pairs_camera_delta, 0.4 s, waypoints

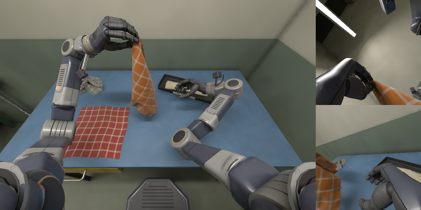R 113 -67 621, -83 45 32, -19 -78 60, 50, tips 15 14 124, 21 79 125, 4 80 125, -12 81 122, -28 82 109. L -74 -203 381, 97 2 24, -24 22 95, 0, tips 15 -42 123, 20 -56 125, 4 -54 125, -12 -50 122, -28 -51 109. Base. Head 0 52. Camera 1461, 0 -61 -79

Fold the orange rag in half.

R: position x=+0 y=+0 z=+0 grip=+1 thumb thumb_x=+0 thumb_y=+0 thumb_z=+0 index index_x=+0 index_y=+1 index_z=+0 middle middle_x=+0 middle_y=+0 middle_z=+0 ring ring_x=+0 ring_y=+0 ring_z=+0 little little_x=+0 little_y=+0 little_z=+0 | L: position x=+0 y=+5 z=-6 rotation rx=+16.1 ry=+0.1 rz=+3.0 thumb thumb_x=+1 thumb_y=-12 thumb_z=-5 index index_x=+0 index_y=+9 index_z=-3 middle middle_x=+0 middle_y=+3 middle_z=-1 ring ring_x=+0 ring_y=+0 ring_z=+0 little little_x=+0 little_y=+0 little_z=+0 | base forward=+0 left=+0 turn_left=+0.0
